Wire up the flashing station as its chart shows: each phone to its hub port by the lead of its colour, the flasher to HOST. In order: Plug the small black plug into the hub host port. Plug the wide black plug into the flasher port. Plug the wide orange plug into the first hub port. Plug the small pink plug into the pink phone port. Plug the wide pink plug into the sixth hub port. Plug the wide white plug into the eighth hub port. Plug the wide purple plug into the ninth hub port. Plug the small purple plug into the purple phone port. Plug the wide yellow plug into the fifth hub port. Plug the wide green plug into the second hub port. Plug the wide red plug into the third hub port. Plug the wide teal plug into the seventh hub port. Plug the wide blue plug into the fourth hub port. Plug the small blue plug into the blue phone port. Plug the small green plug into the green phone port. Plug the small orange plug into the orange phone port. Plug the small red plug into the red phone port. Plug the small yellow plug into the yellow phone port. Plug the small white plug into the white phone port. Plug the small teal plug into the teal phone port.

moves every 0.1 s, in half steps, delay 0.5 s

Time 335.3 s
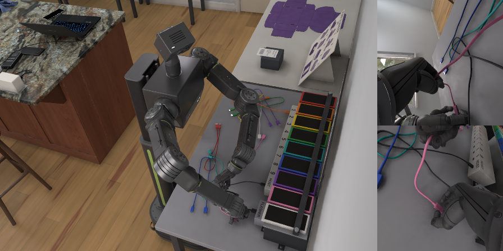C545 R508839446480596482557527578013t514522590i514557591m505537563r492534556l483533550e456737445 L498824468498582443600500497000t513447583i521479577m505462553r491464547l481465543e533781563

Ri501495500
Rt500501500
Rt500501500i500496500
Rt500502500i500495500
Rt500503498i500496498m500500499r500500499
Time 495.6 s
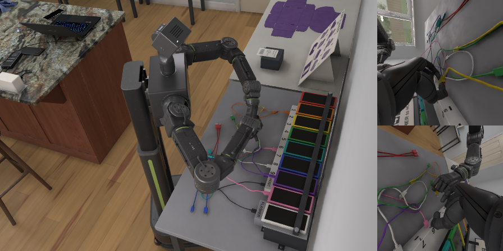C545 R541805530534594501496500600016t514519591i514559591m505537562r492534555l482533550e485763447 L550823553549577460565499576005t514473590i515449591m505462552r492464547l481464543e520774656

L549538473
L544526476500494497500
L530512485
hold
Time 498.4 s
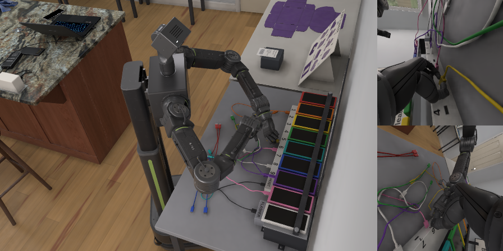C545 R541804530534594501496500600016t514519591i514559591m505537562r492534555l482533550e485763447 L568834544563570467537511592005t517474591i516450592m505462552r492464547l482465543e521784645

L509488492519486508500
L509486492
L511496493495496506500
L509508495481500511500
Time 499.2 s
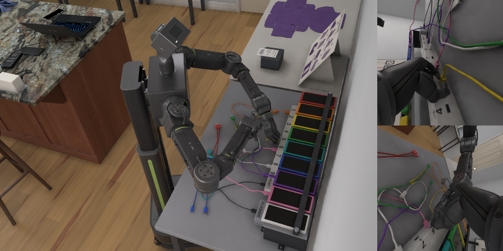C545 R540804530534594501496500600016t514519591i514559591m505537562r492534555l482533550e485763447 L569833544559578482526503596005t520473591i515450591m505462552r492464547l482465543e522784641

L511492499516500492500
L511500499504500498500
L510506500
hold
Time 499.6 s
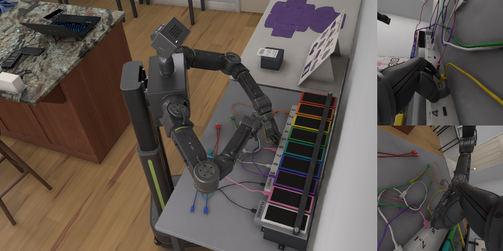C545 R540804530534594501496500600016t514519591i514559591m505537562r492534555l482533550e485763447 L569834543556579476526511596005t521473591i515450591m505462552r492464547l482465543e522785641

hold
L508504499
Lt497474481i506523481
hold
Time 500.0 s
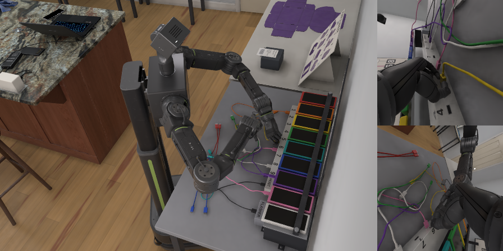C545 R540804530534594501496500600016t514519591i514559591m505537562r492534555l482533550e485763447 L570833543558579480526505596005t521473591i515450591m505462552r492464547l482465543e523784640

L510504500501504498500
L509504502507514498500
L510504503512518494500t496474482
L510500500519514492500
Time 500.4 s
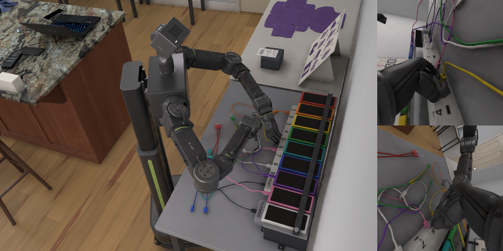C545 R540804530534594501496500600016t514519591i514559591m505537562r492534555l482533550e485763447 L570833543558579479526506596005t521473591i515450591m505462552r492464547l482465543e523784640

L510498500519508492500t499474481i506523482
hold
L510504500495502503500
L509512502465502516500
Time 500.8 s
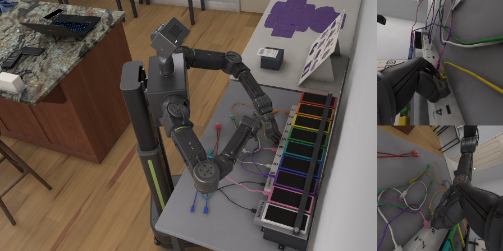C545 R540804530534594501496500600016t514519591i514559591m505537562r492534555l482533550e485763447 L570833543558579479531503595005t520473591i515450591m505462552r492464547l482465543e524782639

L510514503451500520500
L510512503462498516500
L510506500483498505500e490518503
L508500499505498497500
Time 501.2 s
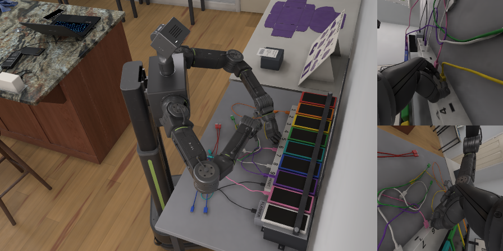C545 R540804530534594501496500600016t514519591i514559591m505537562r492534555l482533550e485763447 L570833543559579482535496594005t521473591i515450591m505462552r492464547l482465543e525779638

L508496499513498493500
L510496500512500494500
hold
hold
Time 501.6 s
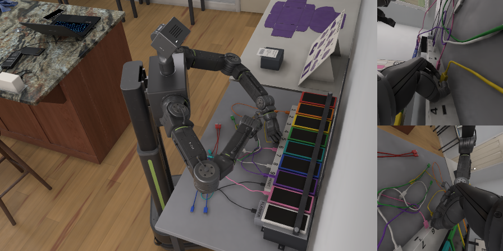C545 R540804530534594501496500600016t514519591i514559591m505537562r492534555l482533550e485763447 L570834543552578465534518592005t521473591i515450591m505462552r492464547l482465543e521786641

hold
hold
hold
hold
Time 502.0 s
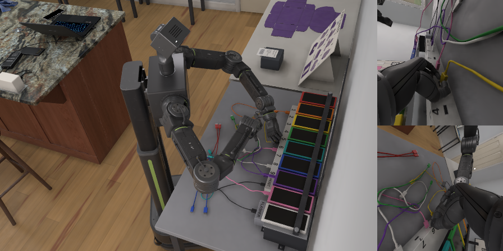C545 R540804530534594501496500600016t514519591i514559591m505537562r492534555l482533550e485763447 L570834543554579470534512593005t521473591i515450591m505462553r492464547l482465543e523782640

L503502502501494498500
L498500503501490498500
L492500504503486500500
L488500506503484500500e499496507
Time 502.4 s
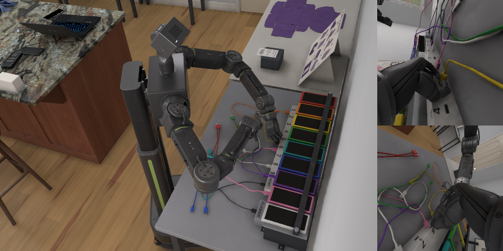C545 R540804530534594501496500600016t514519591i514559591m505537562r492534555l482533550e485763447 L570834543554579471534511593004t521472590i515450591m505462553r492464547l482465543e523782640

L483500505502484501500e497504508
L483498505500486500500t497478486i505521485r499500499
L486496504500490500500t496483489i504517488m500500499r499499498l500499499
Lt495487493i503513492
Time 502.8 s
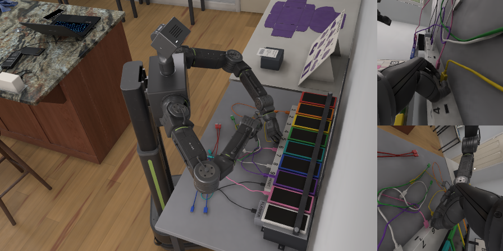C545 R541805530534594501496500600016t514519591i514559591m505537562r492534555l482533550e485763447 L570834543556579474530511595004t521472591i515450592m505462553r492464547l482465543e524781641

Lt496488493r500500499
Lr500500501
hold
hold
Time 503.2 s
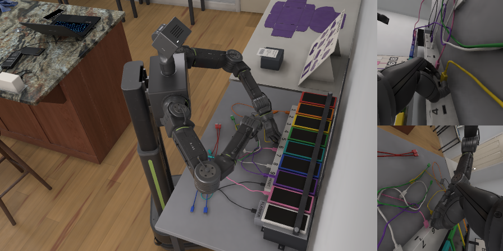C545 R541805530534594501496500600016t514519591i514559591m505537562r492534555l482533550e485763447 L568834544557579479522510597004t520473591i515450592m505462552r491464546l482465543e523782642

hold
hold
hold
L498498503
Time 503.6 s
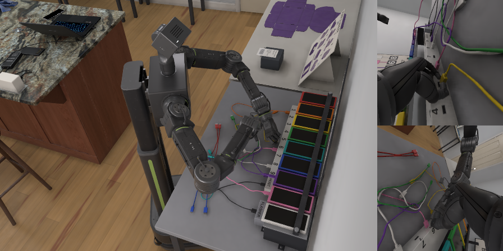C545 R541805530534594501496500600016t514519591i514559591m505537562r492534555l482533550e485763447 L568834544557579480521510597005t517474591i515449592m505462552r491463546l481464542e522783642

Lt501487493m500501501l500501501
hold
hold
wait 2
L494498501497516500500
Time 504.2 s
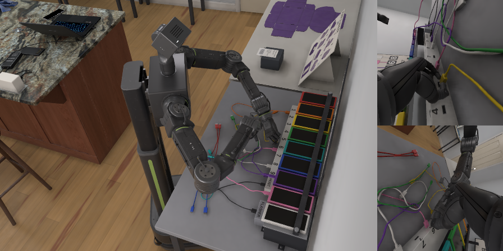C545 R541805530534594501496500600016t514519591i514559591m505537562r492534555l482533550e485763447 L568834544557579480521510597005t517474591i515449592m505462552r491463547l481464542e522783642

L496498499496532502500e515462494
L500496500494544501500t500485493i503514491
L503496500493550499500t501483491i504516489
L503494500490554497500t501480489i504518487
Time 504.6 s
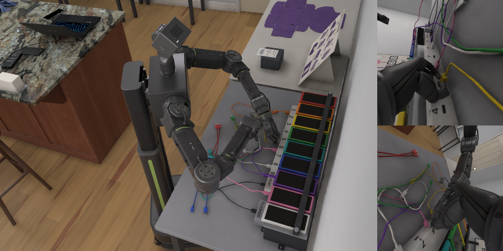C545 R541805530534594501496500600016t514519591i514559591m505537562r492534555l482533550e485763447 L568834544557579480521510597005t518474591i515450592m505463552r491463547l481465543e522783643

L500494500490546500500t501478487i505520485
L501494498491532498500t501476485i505522483
L500496497496516499500t501474482i506523480
L501498498
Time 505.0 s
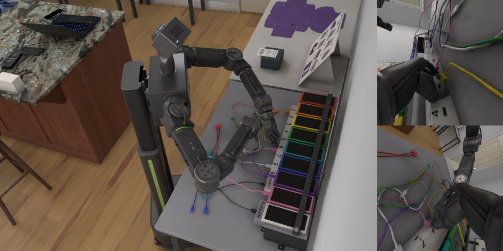C545 R541805530534594501496500600016t514519591i514559591m505537562r492534555l482533550e485763447 L568834544552579467541511591005t518473591i515450592m505463553r491463547l481465543e523780642

L502500501t500478485i505521484
L503500502t500482489i504517488m500499499r500500499l500499499
L502502504502498501500t499487493i503513492
L502502504502496504500
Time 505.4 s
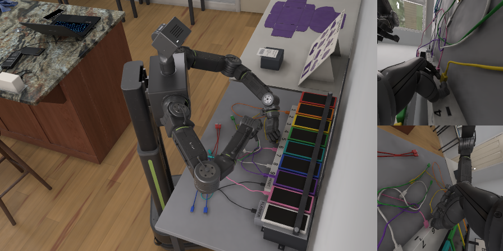C545 R541805530534594501496500600016t514519591i514559591m505537562r492534555l482533550e485763447 L569833543543577453559515580004t519473591i515450592m505463553r491463547l481465543e521787639

L502502504505492507500l501500500
L502500504507490511500
L502498501509486512500t500486492i503514491m500501501r500500501
L501496498510486510500t500487493i503513492l500500501
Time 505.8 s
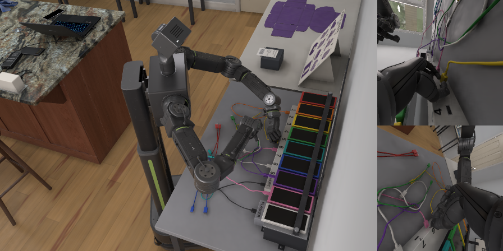C545 R541805530534594501496500600016t514519591i514559591m505537562r492534555l482533550e485763447 L569834543543577453559515579005t519473592i515450592m505462552r491463546l481464542e521788638

L500496497508486509500t500485491i503515490
L500496497505490507500t500482489i504517488
Lt501480487i505519486
Lt501477485i505521484
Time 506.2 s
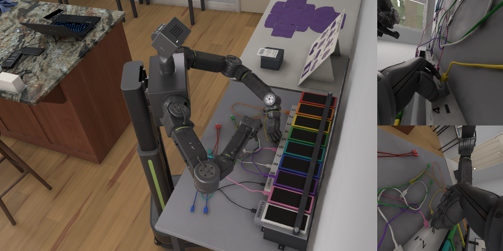C545 R541805530534594501496500600016t514519591i514559591m505537562r492534555l482533550e485763447 L569834543541581458554515583005t519473591i515449592m505462552r491463546l481464542e522786637

Lt501475483i506523482
Lt501474481i506523481
hold
hold
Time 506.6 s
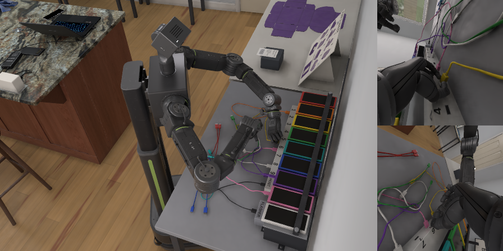C545 R541805530534594501496500600016t514519591i514559591m505537562r492534555l482533550e485763447 L570834543540584464548514586004t519473591i515450592m505463553r491463547l481464543e523783637

L499498502508506496500
L499498502515510494500
L500498500521516493500
L500498500524516496500
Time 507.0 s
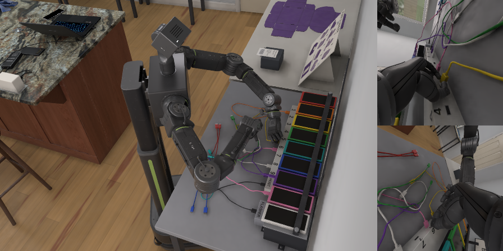C545 R541805530534594501496500600016t514519591i514559591m505537562r492534555l482533550e485763447 L570834543540584464548514587004t520473592i515450592m505463553r491463547l481464543e523783637

L500498500522514497500
L502500501518510499500
L500498500512506501500
L501498498505504504500
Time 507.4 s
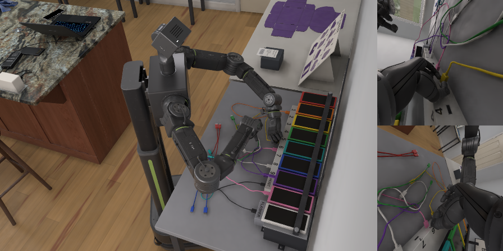C545 R541805530534594501496500600016t514519591i514559591m505537562r492534555l482533550e485763447 L570834543541585468552507585004t520473592i515450592m505463553r491463547l481464543e525781635

L501496498499500504500
L503496500496498505500
L503498500498496503500
L503500500500498500500
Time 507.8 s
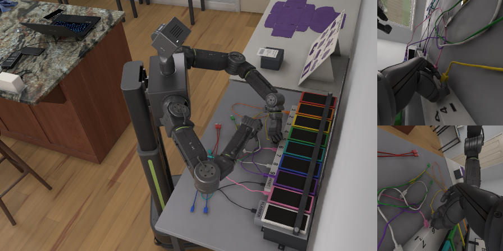C545 R541805530534594501496500600016t514519591i514559591m505537562r492534555l482533550e485763447 L570834543539588474558498582004t520473592i515449592m505463553r491463547l481464543e526777631

L503500500501498498500
hold
hold
hold
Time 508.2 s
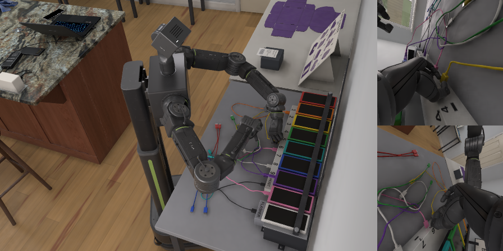C545 R541805530534594501496500600016t514519591i514559591m505537562r492534555l482533550e485763447 L570833543537589474558500582004t520473592i515449592m505463553r491463547l481464543e526778630

L502500501497494500500
L502500501497488500500
L504498501500486500500
L504496501503486500500
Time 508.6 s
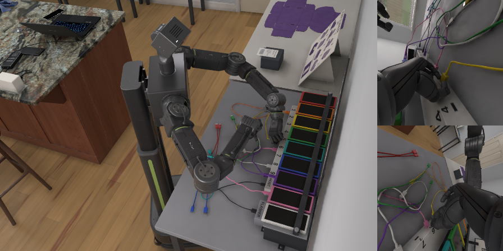C545 R540804530534594501496500600016t514519591i514559591m505537562r492534555l482533550e485763447 L570833543538589475557499582004t520473592i515449592m505463553r491463547l481464543e526777630

L504500501496488502500
L506502502488490503500
L506500502492492501500
L507498501501494498500
L507500501501496498500
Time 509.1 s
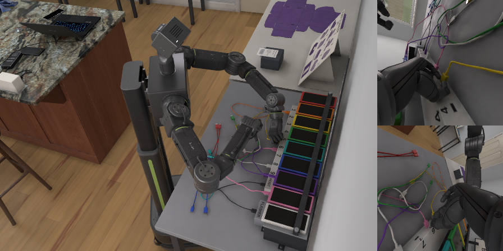C545 R541805530534594501496500600016t514519591i514559591m505537562r492534555l482533550e485763447 L570833543539589477552499585004t520472592i515449592m505463553r491463547l481464543e527777631

L507502501493498502500
L507502501493498502500
L507500501500498500500
L507500501
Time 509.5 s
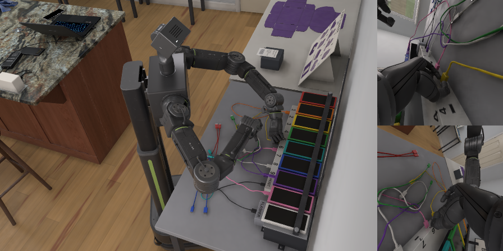C545 R540804530534594501496500600016t514519591i514559591m505537562r492534555l482533550e485763447 L570833542539589476548503588004t520472591i515449592m505463553r491463547l481464543e526778632

hold
hold
hold
L505500504498506499500e501498498
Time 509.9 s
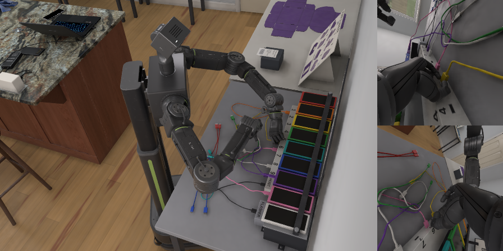C545 R540804530534594501496500600016t514519591i514559591m505537562r492534555l482533550e485763447 L570833542539589475547504588004t521472591i515449592m505463553r491463547l481464543e526778632

L502500504499510494500
L502498504504514488500
L500496503511512483500
L502496501512508484500
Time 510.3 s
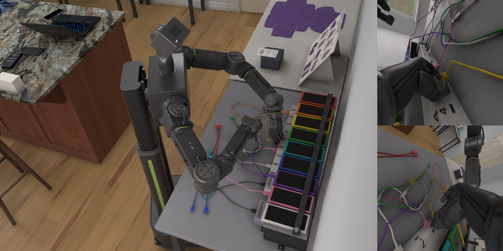C545 R540804530534594501496500600016t514519591i514559591m505537562r492534555l482533550e485763447 L570833542539589477547502588004t521472591i515449592m505463553r491463547l481464543e526778632

L503496502507504491500
L503500502488502506500
L505506504469502517500
L505508504466502517500
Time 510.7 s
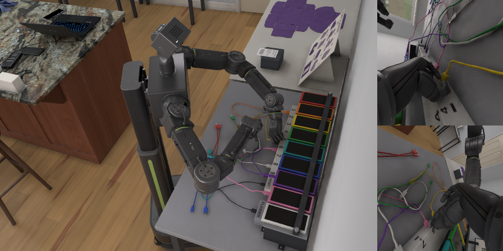C545 R541805530534594501496500600016t514519591i514559591m505537562r492534555l482533550e485763447 L570833542542587476553498585004t521472591i515449592m505463553r491463547l481464543e527776632

L505506504
L504502501500498500500
L504500498516494492500t499476483i507525480
L502498497517494491500
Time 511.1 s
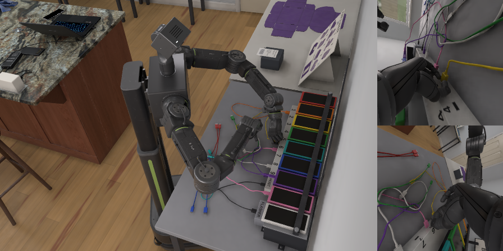C545 R541804530534594501496500600016t514519591i514559591m505537562r492534555l482533550e485763447 L570833542542587472554501584004t522472591i515449592m505463553r491463547l481464543e526778632

L503498500
L503500500505498497500
hold
hold
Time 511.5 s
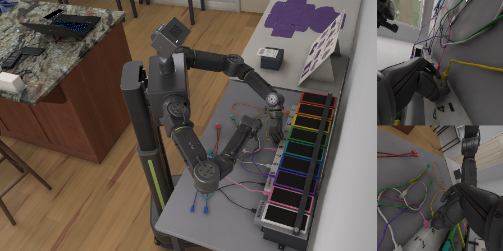C545 R540804530534594501496500600016t514519591i514559591m505537562r492534555l482533550e485763447 L570833542539586468554506584003t521472591i515449592m505463553r491463547l481464543e525781633

hold
L500498503t499481489i505520486
L499498502t499493497i502508496
L498496503t500501500i500499500
